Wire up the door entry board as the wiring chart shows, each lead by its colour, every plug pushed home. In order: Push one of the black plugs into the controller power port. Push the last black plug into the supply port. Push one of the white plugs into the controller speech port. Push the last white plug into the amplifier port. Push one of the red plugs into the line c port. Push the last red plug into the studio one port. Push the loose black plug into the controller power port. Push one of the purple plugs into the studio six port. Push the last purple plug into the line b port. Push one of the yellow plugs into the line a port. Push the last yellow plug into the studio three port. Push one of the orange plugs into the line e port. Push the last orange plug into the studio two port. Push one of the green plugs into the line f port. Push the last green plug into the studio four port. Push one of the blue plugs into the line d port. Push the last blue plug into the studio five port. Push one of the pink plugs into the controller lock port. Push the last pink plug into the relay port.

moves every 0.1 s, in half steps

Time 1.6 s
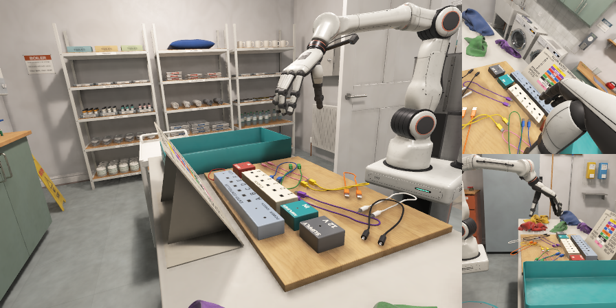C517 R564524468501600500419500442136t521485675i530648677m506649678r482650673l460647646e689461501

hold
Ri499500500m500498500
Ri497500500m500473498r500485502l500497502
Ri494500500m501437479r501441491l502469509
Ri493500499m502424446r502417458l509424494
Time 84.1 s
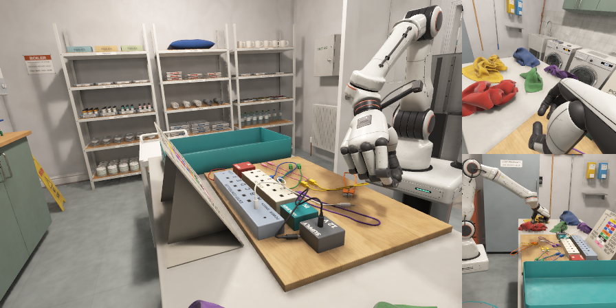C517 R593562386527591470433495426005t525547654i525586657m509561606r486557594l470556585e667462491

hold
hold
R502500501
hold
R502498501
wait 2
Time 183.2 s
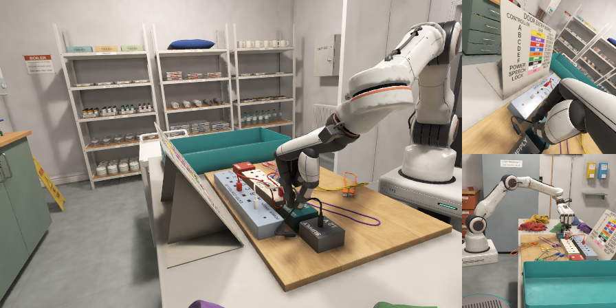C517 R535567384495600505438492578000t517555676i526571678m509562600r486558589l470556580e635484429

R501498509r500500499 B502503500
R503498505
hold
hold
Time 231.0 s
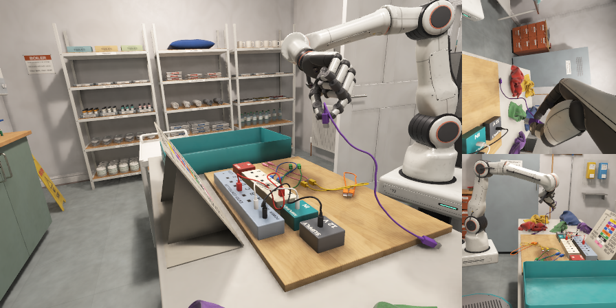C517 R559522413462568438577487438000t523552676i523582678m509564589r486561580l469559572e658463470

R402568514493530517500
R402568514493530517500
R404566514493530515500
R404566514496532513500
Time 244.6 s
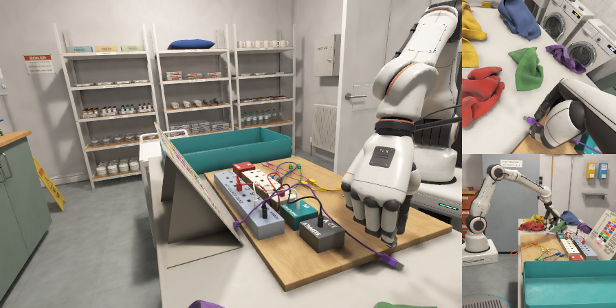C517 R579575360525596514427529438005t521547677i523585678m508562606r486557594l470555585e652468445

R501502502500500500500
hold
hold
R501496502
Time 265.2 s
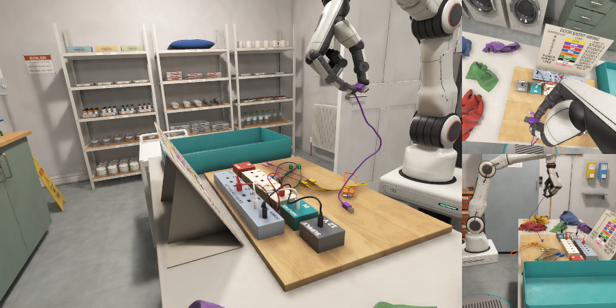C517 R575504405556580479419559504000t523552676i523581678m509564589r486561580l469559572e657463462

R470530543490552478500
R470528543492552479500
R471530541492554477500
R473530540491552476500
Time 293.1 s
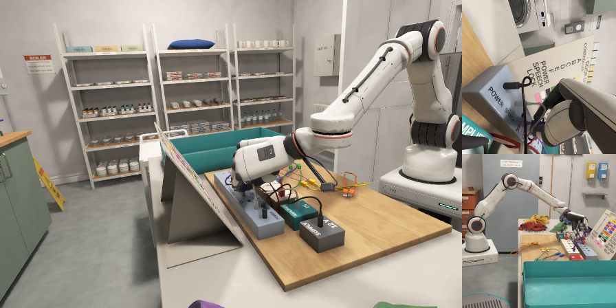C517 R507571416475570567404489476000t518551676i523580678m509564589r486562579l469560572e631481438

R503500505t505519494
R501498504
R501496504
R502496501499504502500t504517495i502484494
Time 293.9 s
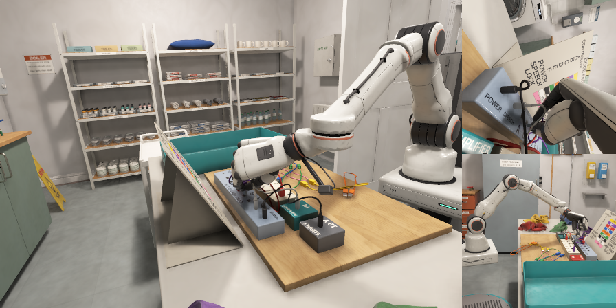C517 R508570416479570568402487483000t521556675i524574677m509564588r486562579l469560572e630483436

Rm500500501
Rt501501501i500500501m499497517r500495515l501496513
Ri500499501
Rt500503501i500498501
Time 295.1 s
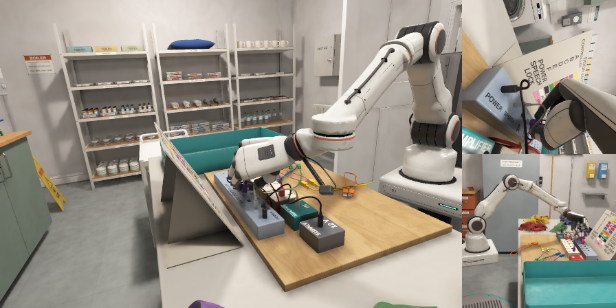C517 R508570416479570568402487484006t521546676i522585678m509562606r486557594l470556585e630482436

R503496509i500501500
R501498511
R498498512
R498498512
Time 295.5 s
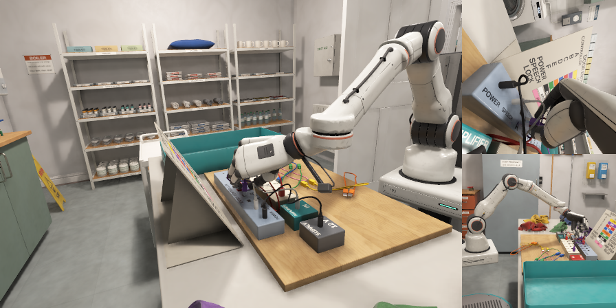C517 R508570419479570568402487484005t522547677i522585678m509562606r486557594l470556585e630482437

R500496508
hold
R499498502
Rt500505500i500498501
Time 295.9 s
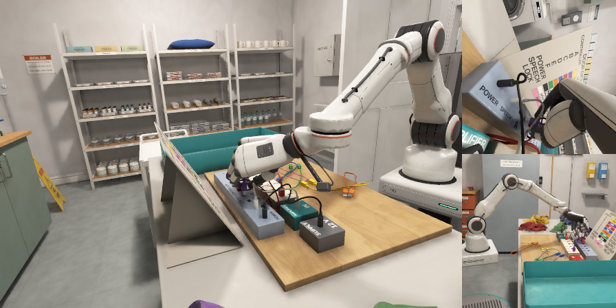C517 R508570419479570568402487484005t522547677i522585678m509562606r486557594l470556585e630481438

Rt500506500i500496501
R501498502t500506500i501495500
Rt500504499i501495499
Rt501512496i502487496m500500497r500501497l501500498
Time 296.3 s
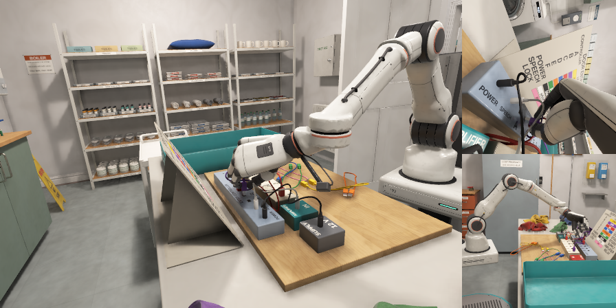C517 R508570419479570568402487484001t522551677i523583679m509562605r486557594l470556585e630481438

Rt502519494i503480493m500499495r500500496l501500496
Rt501521493i503478492r500500496
Rm500500495r500500496l501501496
Rt502521493m500500495r500500496l501501496
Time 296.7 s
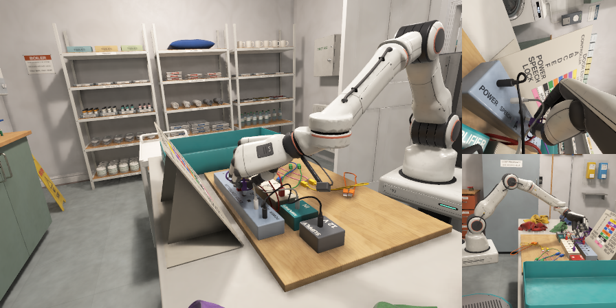C517 R508570419479570568402487484000t521552677i522582679m509562600r486557589l470556580e630481438

Rr500501496
Rm500500496r500501496l500501497
Rm500500496r500501496l500501497
hold
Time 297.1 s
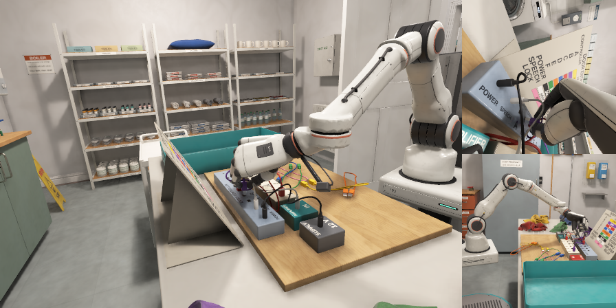C517 R508570419479570568402487484000t521552677i522582679m509562594r486558583l470558575e630481438

Rm500500496r499501497l500501497
R501494502
R502492501501498498500m500501497r499502498
R502494499503492497500
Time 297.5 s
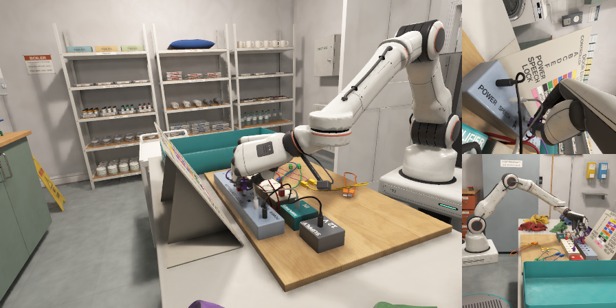C517 R508569419478570568402488482000t521552677i522582679m509563590r486559581l469559573e630481438

R501498498507484496500
R501498498508480494500m500501499r500502499l500501499
R501498498508482494500
R501498496508482494500
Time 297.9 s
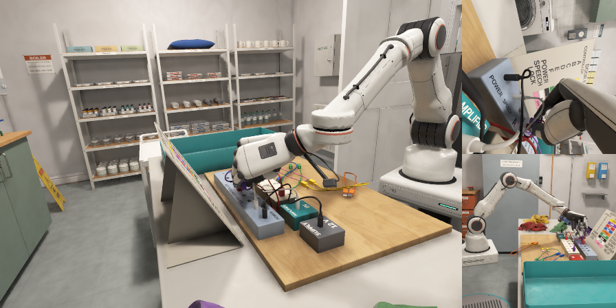C517 R507569418472566570405493468000t521552677i522582679m509564589r486561580l469560572e632479440

R501500496506484494500
R500498500503490497500
hold
hold
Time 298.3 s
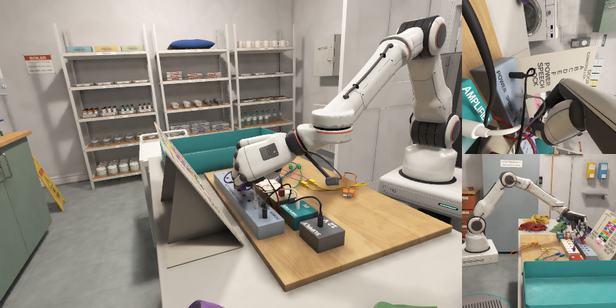C517 R507569418469565570408497462000t521552677i522582679m509564589r486561580l469560572e633478441

R503500503499500504500
R503502503498498506500
R503502503498498506500
R503502503501498504500
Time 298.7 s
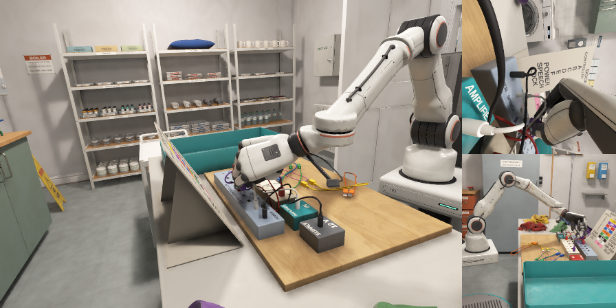C517 R507569418466564569408493461000t521552677i522582679m509564589r486561580l469560572e634478441

R503506503501498502500
hold
R501504502
hold
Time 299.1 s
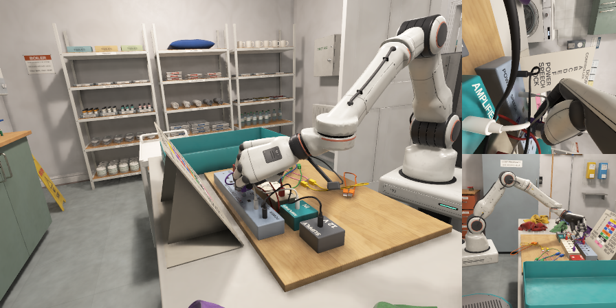C517 R507570418465563569409492460000t521552677i522582679m509564589r486561580l469560572e634478441

R502502501
hold
hold
hold
R501502502
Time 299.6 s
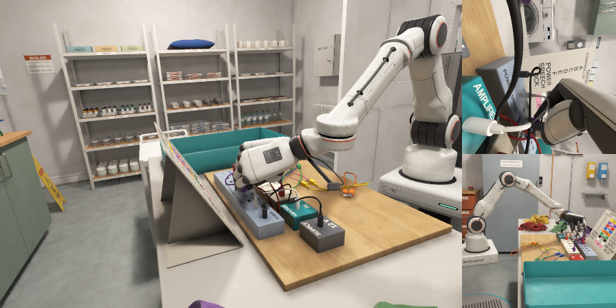C517 R507571418465563569409492460000t521552677i522582679m509564589r486561580l469560572e634478441

R501504502
R502506501
R502506499
R503508497
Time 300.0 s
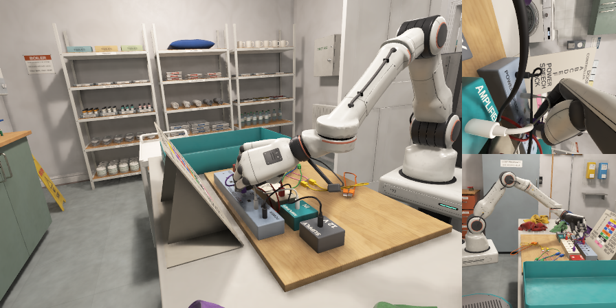C517 R507571418465563569409492460000t520552677i522582679m509564589r486561580l469560572e633478441

R503508497
hold
hold
hold
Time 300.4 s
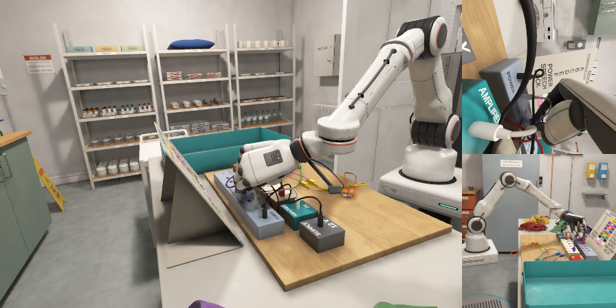C517 R507572417465563569409492460000t520552677i522582679m509564589r486561580l469560572e633479440

R506508500498500508500t505530488i506470487l501499501
R511512499497500516500t506538484i507462482
R510518503t507538484i508461482
R505524506499500502500
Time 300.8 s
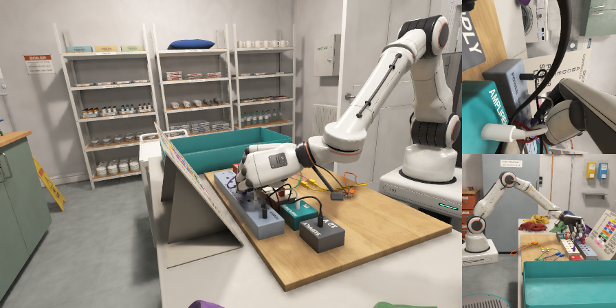C517 R508573417460561568410484461000t518554676i522582679m509564589r486561580l469559573e634478440

R503530509l500501499
R503532511
R503530511
R503526509
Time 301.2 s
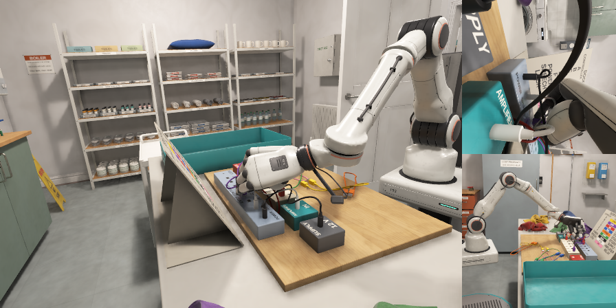C517 R508574417459561568410483461000t514555675i522583679m509564589r486561580l469560572e633479439

R502514507
R501498502
R501494502
Rt510536484i508459480
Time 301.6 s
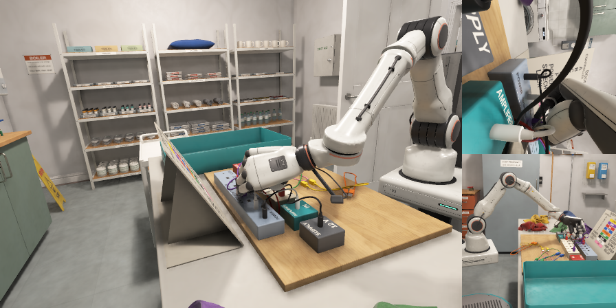C517 R508575417460561568409485461000t516555676i522583679m509564589r486561580l469560572e633479439

hold
hold
Rt509533486i507463483m500500501r500500501l501499501
Rt507517494i503478491m500501504r500498506l502497504
Rt506499500i501496498m500496510r500496512l501498507
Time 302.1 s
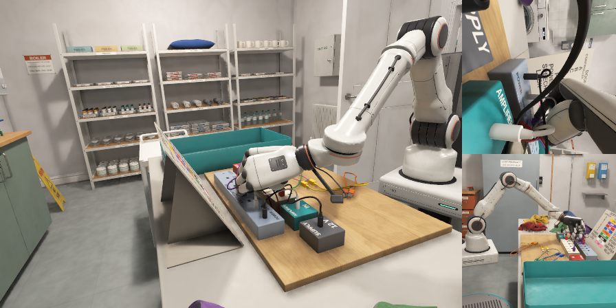C517 R508574417460561568409485461000t516554676i522583679m509564592r486559584l470557575e633479439

Rt506492501i500503499m500495511r500498507l501498507
Rt506492501m499499510l500499504
Rt503493501i499502499r500500503l500500502
Rt503494501m500501503r500500503l500500502
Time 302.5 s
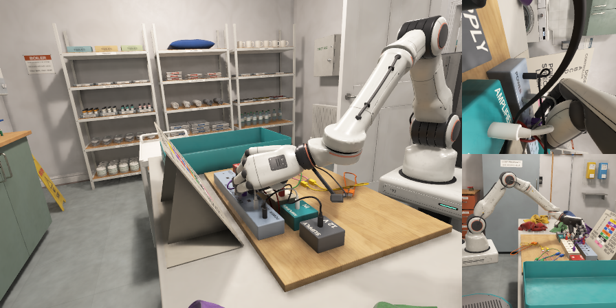C517 R508574417460561568409485461005t520548676i522587678m509562604r486558591l469557581e633479439

Rt503495501m500500502r500500503l500500502
R503496497i500499500m500500501r500499502l500500502
R508488488t504496501l501500502
R515476477r500500501
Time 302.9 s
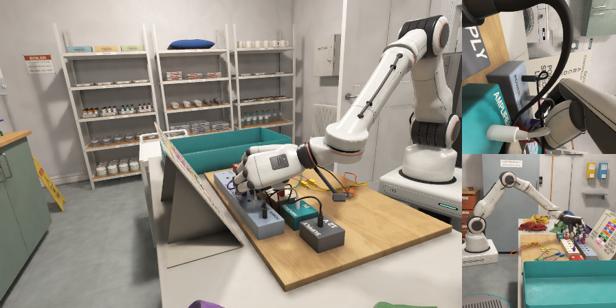C517 R509573415460561568409485460009t523544677i522586678m509561605r486557594l470556584e634478439

R520466470l501499501
R520462469t500501500
R521464467t499501500
R517468472t498502500
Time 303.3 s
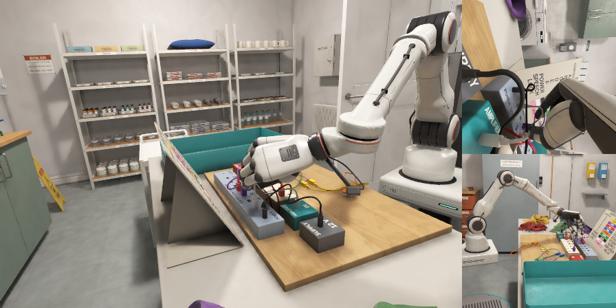C517 R513565408460561568409485460008t523544677i522586678m509561605r486557594l470556584e638477438

R512478481t498503500
R507486490t498503500
R505494497
hold
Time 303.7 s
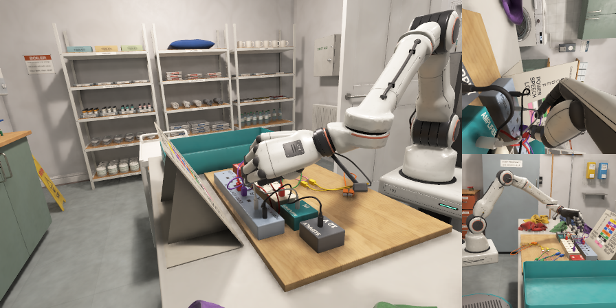C517 R515563406460561568409485461005t521547677i522586678m509561605r486557594l470556584e639476438

hold
hold
R504494507493508504500
R509490513487518509500
R514486517482526511500
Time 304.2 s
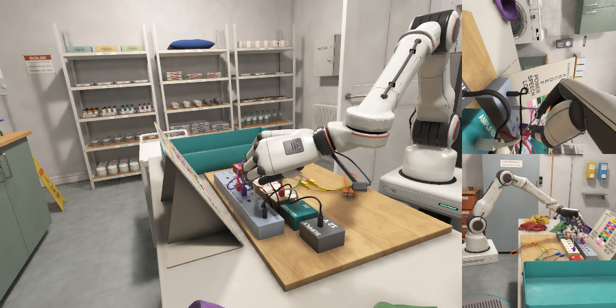C517 R515562407462563568408482465005t521547677i522586678m509561605r486557594l470556584e639476438

R519484520477534514500
R522482524472540516500
R523482526471544518500
R525482529471546520500
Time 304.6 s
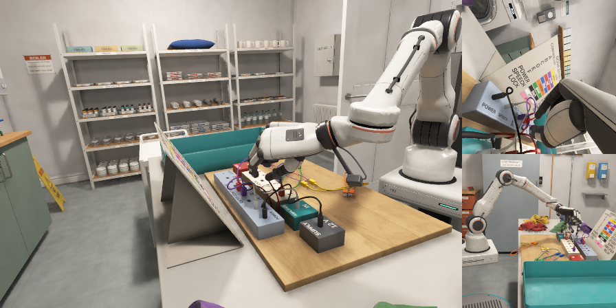C517 R520560411472572563406467495005t521547677i522586678m509561605r486557594l470556584e640476437

R527484529472546523500
R529486530474548523500
R529488530474548523500
R527492529474548523500
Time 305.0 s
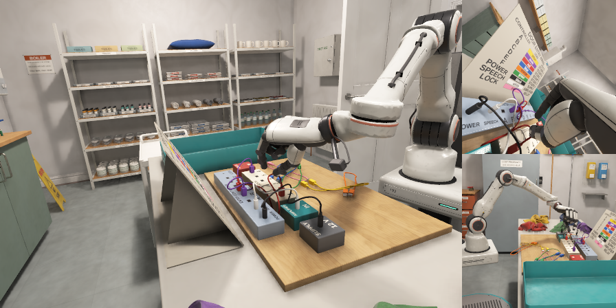C517 R527557417479582553421454541005t521547677i522586678m509561605r486557594l470556584e640476437

R529494530476548524500
R529498528478550525500
R529498528480550525500
R529500528480550525500
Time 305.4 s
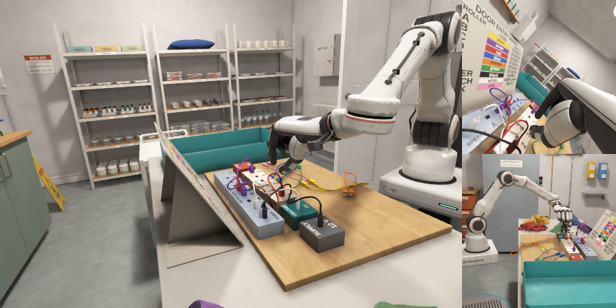C517 R533557421480587545448452570005t521547677i522586678m509561605r486557594l470556584e638477436

R529502528482550526500
R529504528484550526500
R529504528484550524500
R530506526486550525500
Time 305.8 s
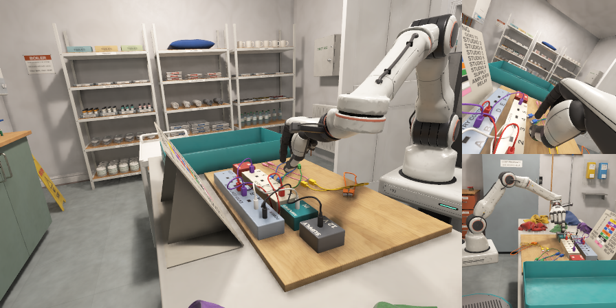C517 R540557427476589539493458590005t521547677i522586678m509561605r486557594l470556584e636479435

R528508525488552526500
R528512525488552526500
R528512525490552526500
R528512523492554527500
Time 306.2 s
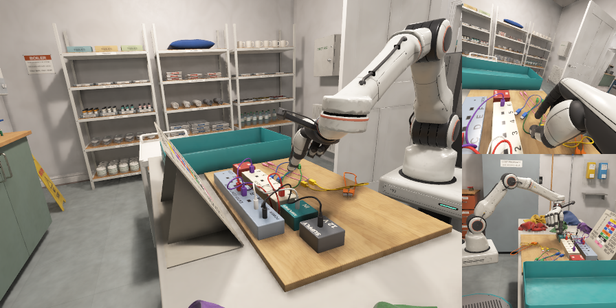C517 R546560432473587541536469588005t521547677i522586678m509561605r486557594l470556584e632481435

R527512521494554525500
R526514523497554524500
R527514521497554522500
R525516520497554522500
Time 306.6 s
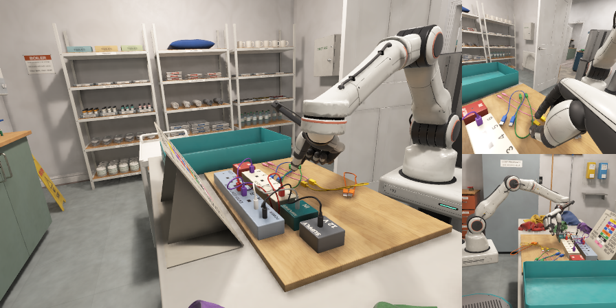C517 R552562436475583550573483566005t521547677i522586678m509561605r486557594l470556584e627485436

R523520520500552521500
R519526520502546515500
R516530517503536511500
R510536514501524509500
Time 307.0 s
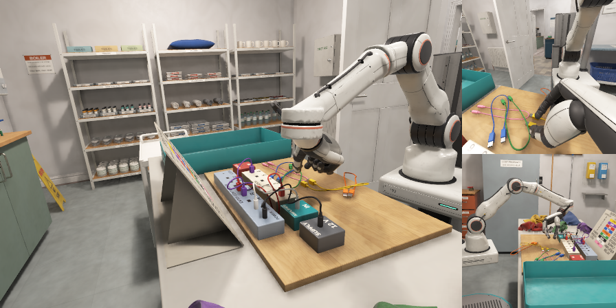C517 R556568440482579559593493537005t521547677i522586678m509561605r486557594l470556584e622488437

R505538510499514504500
R503532509498506501500
R502520507498502501500
R501508502
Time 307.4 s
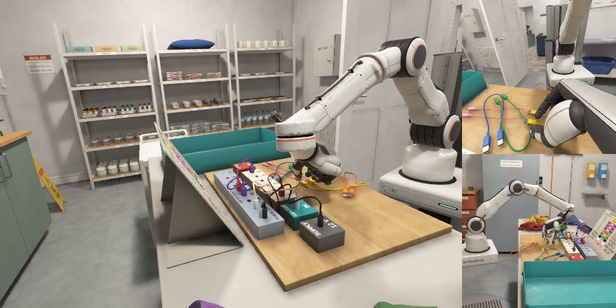C517 R557575442485579560595495530005t521547677i522586678m509561605r486557594l470556584e619491437

R502502501
hold
R502498501500500500500
hold
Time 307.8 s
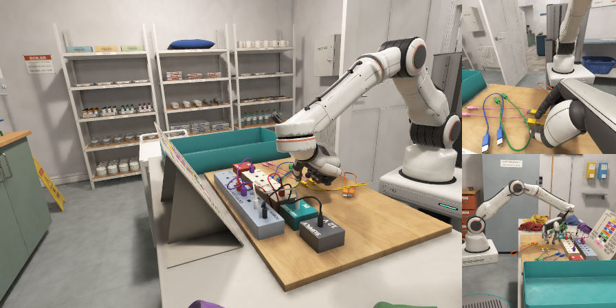C517 R557575442485579560595495530005t521547677i522586678m509561605r486557594l470556584e619491437

hold
R507508512
R511520524
R511526526
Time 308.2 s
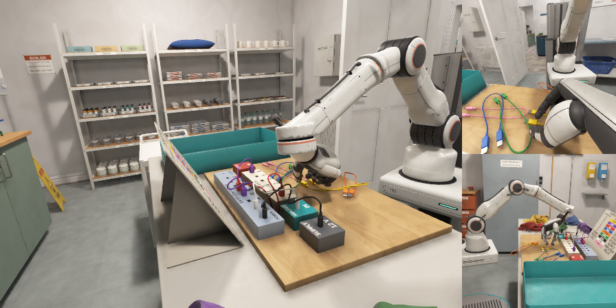C517 R558578445485579560595495530005t521547677i522586678m509561605r486557594l470556584e620490438

R510524522
R508522515
R506518506498500501500
R506514502
